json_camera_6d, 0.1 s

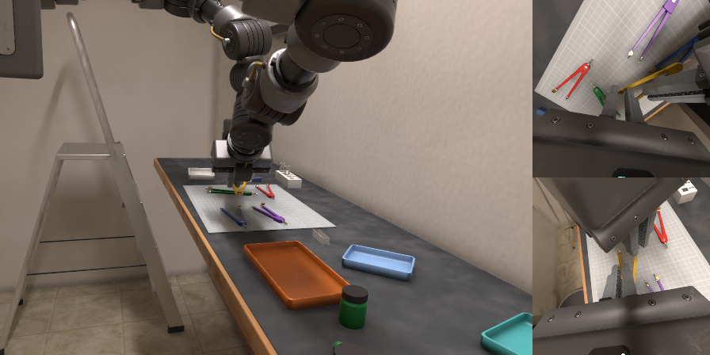R -68 7 886, -22 49 84, 97 1 25, 5. L -45 -7 933, -6 98 21, -67 11 -74, 14. Base. Camera 257, 6 -98 -21
{"right": {"position": [-0.068, 0.007, 0.886], "rotation": [-0.115, -0.872, 0.475, 0.969, 0.006, 0.247], "gripper": 0.005}, "left": {"position": [-0.045, -0.007, 0.933], "rotation": [0.743, 0.185, -0.643, -0.666, 0.114, -0.737], "gripper": 0.014}, "base": [0.000, 0.000, 0.000]}

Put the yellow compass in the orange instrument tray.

{"right": {"position": [-0.068, 0.007, 0.887], "rotation": [-0.116, -0.872, 0.475, 0.969, 0.006, 0.247], "gripper": 0.000}, "left": {"position": [-0.045, -0.007, 0.933], "rotation": [0.985, 0.094, -0.147, -0.163, 0.195, -0.967], "gripper": 0.014}, "base": [0.000, 0.000, 0.000]}
